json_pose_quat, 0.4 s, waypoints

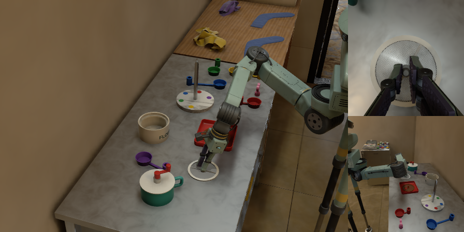R 630 226 830, 28 16 -95, 49 -87 0, 11. Base. Camera 356 1481 1965, 25 -78 -58, -95 -31 1
{"arm": {"position": [0.630, 0.226, 0.830], "rotation": [0.041, -0.955, -0.248, -0.157], "gripper": 0.011}, "base": [0.000, 0.000, 0.000]}

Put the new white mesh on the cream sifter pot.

{"arm": {"position": [0.703, 0.183, 0.951], "rotation": [0.032, -0.969, -0.188, -0.159], "gripper": 0.000}}
